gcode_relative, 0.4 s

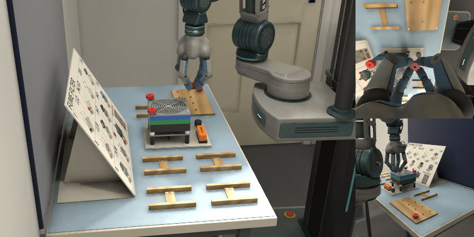R 390 58 155, 0 -1 -100, -73 69 -1, 18, tips 0 -18 157, 19 0 157, 0 19 157, -18 0 157. Base. Camera 564 1417 696, -8 -90 -44, -100 9 1

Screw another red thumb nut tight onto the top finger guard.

G91 G1 X17.2 Y70.9 Z-0.3 A0.3 B0.1 C44.6 S3.3
